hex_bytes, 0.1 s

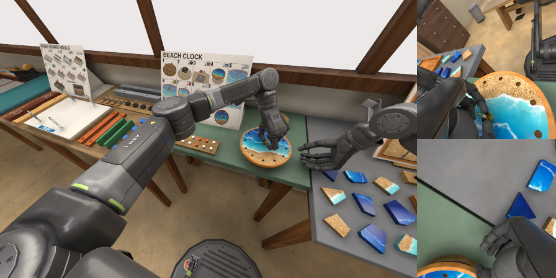R 305 423 286, -75 56 36, 50 83 -24, 21, tips 15 29 124, 21 65 126, 4 65 126, -12 65 122, -27 67 109. L 187 426 331, 0 100 -1, -39 1 92, 4, tips 17 -33 106, 19 -59 109, 7 -45 63, -10 -42 56, -22 -42 51. Base. Camera 1253, -5 75 66, 100 7 0

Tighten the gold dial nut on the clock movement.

800800800800800800C6B8008008008008008008008008008008008008008008008058017FE800800800F00800800800800800800800800800800800800800800800800800800
